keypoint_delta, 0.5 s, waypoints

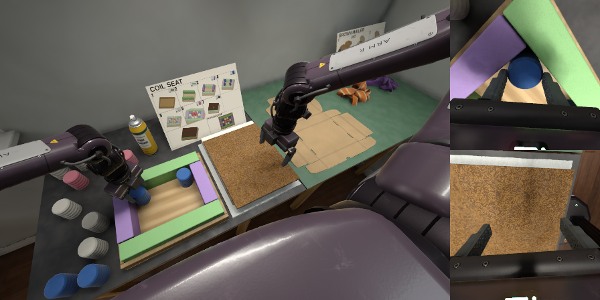R 176 518 372, 0 100 -1, 54 0 -84, 110. L -318 603 253, 0 100 0, 33 0 94, 55. Base. Head -25 54. Camera 691, 0 81 59, 100 0 0

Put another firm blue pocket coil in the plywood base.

R500500500500501500500500500 L498501501505501514495501485 B500500500
